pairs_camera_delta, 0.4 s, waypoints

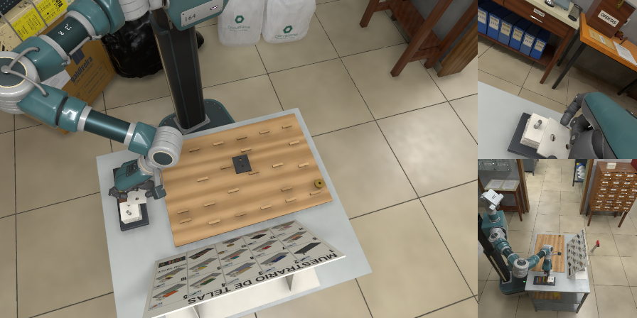R -272 102 868, -3 56 83, -99 8 -9, 28, tips 17 18 107, 16 77 108, 6 45 63, -10 43 56, -22 42 51. Base. Camera 946, 3 -43 -90

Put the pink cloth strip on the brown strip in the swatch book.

position x=-35 y=+32 z=+16 rotation rx=+7.4 ry=-4.0 rz=-5.2 grip=-15 thumb thumb_x=-1 thumb_y=+10 thumb_z=-3 index index_x=+2 index_y=-13 index_z=-4 middle middle_x=+0 middle_y=+0 middle_z=+0 ring ring_x=+0 ring_y=+0 ring_z=+0 little little_x=+1 little_y=-1 little_z=+1 | base forward=+0 left=+0 turn_left=+0.0
